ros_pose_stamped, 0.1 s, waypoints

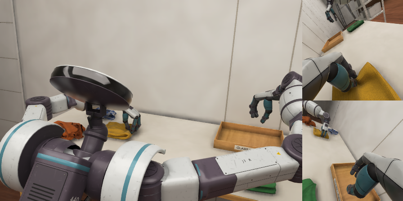R 892 -466 1024, 9 11 -99, 66 73 15, 36, tips 22 30 153, 30 86 155, 6 86 154. L 864 223 827, 1 0 -100, -11 99 0, 0, tips 22 -44 154, 32 -63 155, 6 -63 154. Base. Camera -482 -473 1487, 88 37 -30, 40 -92 3
right_pose: {position: {x: 0.8921, y: -0.4665, z: 1.0242}, orientation: {x: 0.358, y: 0.931, z: 0.069, w: 0.024}}
right_gripper: {position: 0.0356}
right_thumb: {thumb_x: 0.0216, thumb_y: 0.0298, thumb_z: 0.1532}
right_index: {index_x: 0.0299, index_y: 0.0857, index_z: 0.1546}
right_middle: {middle_x: 0.0059, middle_y: 0.0858, middle_z: 0.1544}
left_pose: {position: {x: 0.8642, y: 0.2226, z: 0.8275}, orientation: {x: -0.057, y: 0.998, z: -0.001, w: 0.003}}
left_gripper: {position: 0.0000}
left_thumb: {thumb_x: 0.0216, thumb_y: -0.0444, thumb_z: 0.1536}
left_index: {index_x: 0.0318, index_y: -0.0626, index_z: 0.1550}
left_middle: {middle_x: 0.0061, middle_y: -0.0633, middle_z: 0.1543}
base: {forward: 0.0000, left: 0.0000, turn_left: 0.000}

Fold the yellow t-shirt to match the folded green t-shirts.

right_pose: {position: {x: 0.8921, y: -0.4664, z: 1.0242}, orientation: {x: 0.358, y: 0.931, z: 0.068, w: 0.024}}
right_gripper: {position: 0.0355}
right_thumb: {thumb_x: 0.0218, thumb_y: 0.0291, thumb_z: 0.1537}
right_index: {index_x: 0.0299, index_y: 0.0858, index_z: 0.1546}
right_middle: {middle_x: 0.0059, middle_y: 0.0859, middle_z: 0.1544}
left_pose: {position: {x: 0.8641, y: 0.2253, z: 0.8405}, orientation: {x: -0.056, y: 0.998, z: 0.001, w: 0.003}}
left_thumb: {thumb_x: 0.0241, thumb_y: -0.0676, thumb_z: 0.1456}
left_index: {index_x: 0.0286, index_y: -0.0463, index_z: 0.1488}
left_middle: {middle_x: 0.0066, middle_y: -0.0569, middle_z: 0.1509}
base: {forward: 0.0000, left: -0.0004, turn_left: 0.000}
